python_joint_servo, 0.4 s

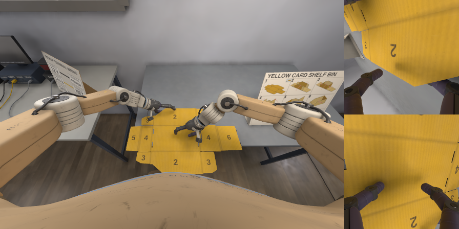R joints 55 23 -80 89 -61 -19 52, 346 -64 833, 1 41 -91, 0 91 41, 66, tips 0 -39 145, 0 43 147. L joints 61 13 -92 49 -30 18 27, 494 20 844, 17 -72 -67, 18 69 -70, 69, tips 0 43 146, 0 -42 146. Torso joints 579. Base. Head 0 57. Camera 86 0 1436, 54 0 -84, 0 -100 0
right.servo_j([0.965, 0.398, -1.396, 1.558, -1.071, -0.340, 0.903])
right.gripper.move(0.066)
right.move_thumb(0.000, -0.039, 0.145)
right.move_index(0.000, 0.043, 0.147)
left.servo_j([1.065, 0.229, -1.603, 0.857, -0.518, 0.317, 0.477])
left.gripper.move(0.069)
left.move_thumb(0.000, 0.043, 0.146)
left.move_index(0.000, -0.042, 0.146)
torso.move(0.579)
base.move(0.000, 0.000, 0.000)
head.move(-0.001, 0.995)

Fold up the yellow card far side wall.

right.servo_j([0.945, 0.405, -1.399, 1.546, -1.034, -0.333, 0.869])
right.gripper.move(0.074)
right.move_thumb(0.000, -0.048, 0.147)
left.servo_j([1.080, 0.281, -1.573, 0.987, -0.546, 0.243, 0.512])
left.gripper.move(0.072)
left.move_thumb(0.000, 0.046, 0.146)
left.move_index(0.000, -0.043, 0.147)
